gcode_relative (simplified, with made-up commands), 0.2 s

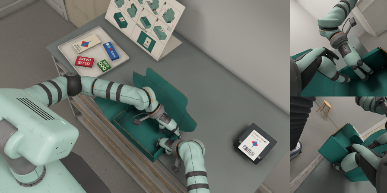R 453 -94 20, 0 5 -100, -2 100 5, 3, tips 13 33 102, 21 48 104, 4 49 102. L 497 -86 97, 7 -24 -97, -28 93 -26, 41, tips 12 -2 105, 13 -76 105, 5 -36 64. Base. Camera 77 -314 1110, 39 36 -85, 72 -69 4

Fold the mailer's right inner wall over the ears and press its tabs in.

T1 G91 G1 X-0.3 Y0.1 Z0.2 A0.0 B0.0 C0.0 S0.0
T1 M100 (thumb) -1.6 -2.6 1.7
T1 M100 (index) 0.7 4.8 3.0
T1 M100 (middle) -0.2 0.9 0.8
T2 G91 G1 X0.4 Y1.1 Z-9.1 A0.0 B0.0 C-0.5 S41.4
